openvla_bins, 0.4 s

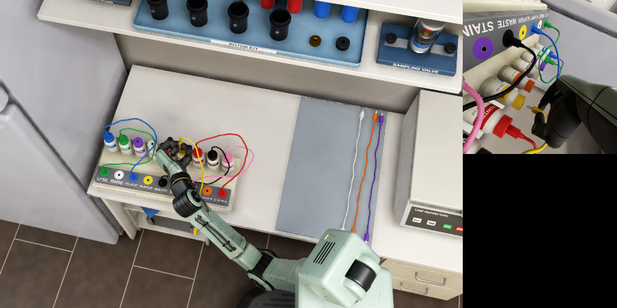R -169 -42 1774, 35 -73 59, -94 -30 19, 0, tips 22 42 129, 25 68 132, 8 54 75, -13 52 67. Base. Camera 2530, -2 -41 -91

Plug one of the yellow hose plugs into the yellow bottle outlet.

129 132 138 128 128 128 0 127 122 133 126 134 133 128 128 129 128 128 128 128 128 128
